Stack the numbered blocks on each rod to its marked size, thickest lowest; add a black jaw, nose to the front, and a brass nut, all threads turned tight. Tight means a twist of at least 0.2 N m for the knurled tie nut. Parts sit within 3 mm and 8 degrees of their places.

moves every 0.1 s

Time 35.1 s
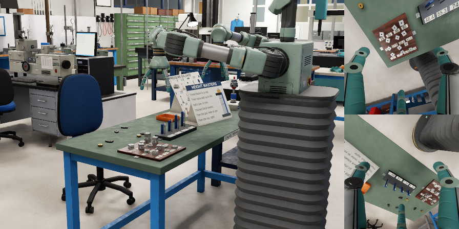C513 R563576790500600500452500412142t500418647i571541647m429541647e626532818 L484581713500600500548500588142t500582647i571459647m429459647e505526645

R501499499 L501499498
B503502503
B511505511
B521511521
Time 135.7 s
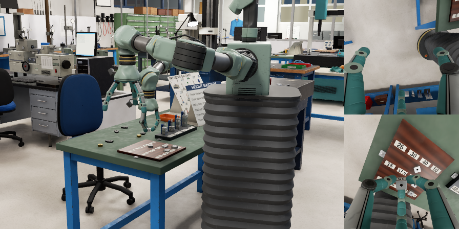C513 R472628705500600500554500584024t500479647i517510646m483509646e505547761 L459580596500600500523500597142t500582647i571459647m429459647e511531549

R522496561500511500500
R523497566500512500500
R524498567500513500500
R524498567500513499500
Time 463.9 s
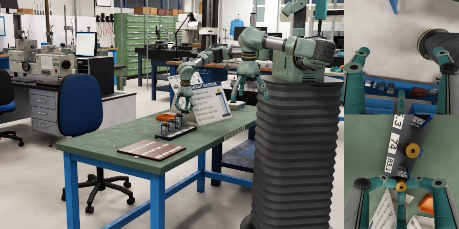C513 R520631815500600500440500580019t500481632i515510632m487507631e570549861 L577580654500600500488500599142t500582647i571459647m429459647e642532629

R505499501500576500500t500517488i478485479m520489483
R505499500500576500500t500516488
R505499499500576500500t500516489i479485480m519489484
R504499498500576500500t500515489m518490485
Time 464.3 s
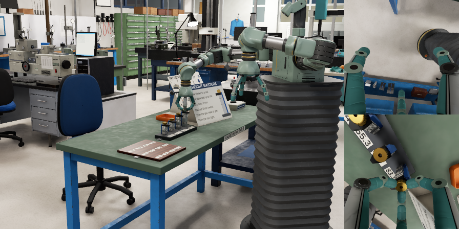C513 R520631815500600500518500598019t500481632i515510632m487508631e570552861 L577580654500600500488500599142t500582647i571459647m429459647e642532629

R504499498500577500500i480485481
R503499497500577500500
R502499497500576500500
R501499497500576500500
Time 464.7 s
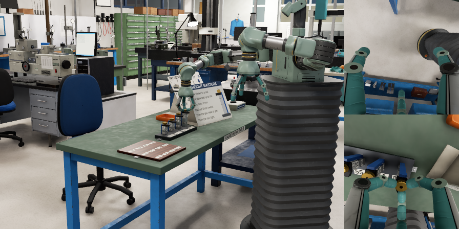C513 R520631814500600500584500554019t500481632i515510632m487507631e571555862 L577580655500600500488500599142t500582647i571459647m429459647e642532629

R500499497500576500500
R499499497500576500500
R498499497500576500500m517490486
R498499498500576500500
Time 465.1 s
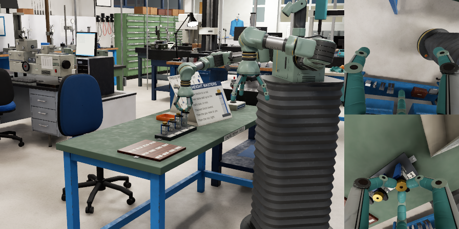C513 R520631814500600500599500485019t500481632i516510632m487508631e571558861 L577580655500600500488500599142t500582647i571459647m429459647e642532629

R497499499500576500500
R497499500500576500500
R497499501500576500500
R497499502500577501500
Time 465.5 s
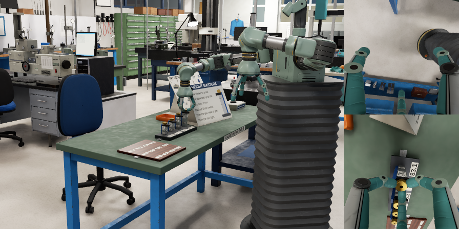C513 R519631814501600500547500412019t500480632i517509633m488508631e572562860 L577580654500600500488500599142t500582647i571459647m429459647e642532629

R497499503500577501500
R498499503500576500500i478486480m515489487
R499499504500571500500e502517495
R500499504500564500500m513488488
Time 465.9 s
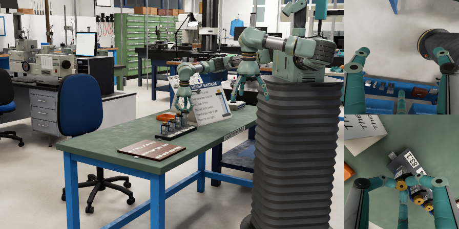C513 R518631814500600500470500405020t500480632i520505633m492511631e572566860 L577580654500600500488500599142t500582647i571459647m429459647e642532629

R501499504500557500500i475490480m511486489
R501499504500553500500m509485489
R501499504500552500500i474493480
R502499504500551500500m508484489
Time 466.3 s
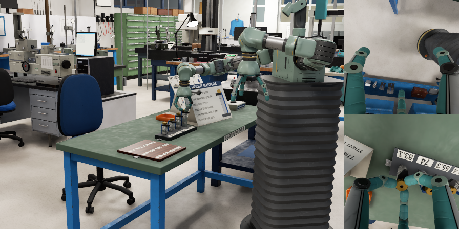C513 R518631815500600500422500437020t500480632i520503632m492511631e573571860 L577580654500600500488500599142t500582647i571459647m429459647e642532629

R502498503500539500500
R501498502500524500500i473496481m507482490
hold
hold
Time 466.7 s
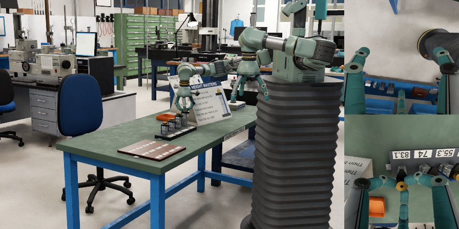C513 R519631815500600501408501460020t500480632i521503632m492512631e574572859 L577580654500600500488500599142t500582647i571459647m429459647e642532629

Rt500514490i472498481m505481490
hold
Rt500509494i482496489m505489494
Rt500502499i496499499m501498499
